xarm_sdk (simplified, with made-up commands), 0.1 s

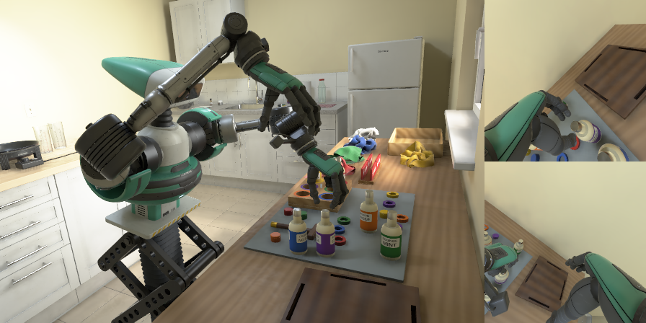R 534 -143 380, -1 0 -100, 100 0 -1, 96, tips 15 -12 123, 21 106 124, 4 106 125, -13 107 122, -28 104 102. L 571 7 159, 0 0 -100, -99 16 1, 30, tips 15 -24 125, 23 -69 126, 7 -69 126, -10 -40 66, -21 -39 59. Base. Camera 789 -793 509, -48 84 -27, 88 47 -8
right.set_servo_cartesian([534.0, -142.6, 379.9, -179.6, -0.2, 90.0])
right.set_gripper_position(850)
right.move_thumb(14.9, -12.0, 123.1)
right.move_index(21.1, 105.6, 124.2)
right.move_middle(4.0, 106.3, 125.3)
right.move_ring(-12.5, 106.7, 121.6)
right.move_little(-28.1, 104.4, 102.2)
left.set_servo_cartesian([570.7, 6.7, 158.5, 179.7, 0.1, -99.5])
left.set_gripper_position(270)
left.move_thumb(14.8, -23.9, 124.6)
left.move_index(23.4, -69.4, 125.7)
left.move_middle(6.5, -69.3, 125.7)
left.move_ring(-9.7, -40.3, 65.9)
left.move_little(-21.0, -38.9, 59.3)
base.move(0.0, 0.0, 0.0)

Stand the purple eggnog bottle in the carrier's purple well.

right.set_servo_cartesian([534.0, -141.4, 380.2, -179.6, -0.1, 90.0])
left.set_servo_cartesian([571.7, 2.6, 154.5, 180.4, -0.2, -99.6])
left.move_thumb(14.8, -24.0, 124.6)
left.move_index(23.4, -69.1, 125.7)
left.move_middle(6.5, -69.2, 125.7)
left.move_ring(-9.7, -40.4, 66.0)
left.move_little(-20.8, -38.9, 59.3)
base.move(0.1, 0.0, 0.0)
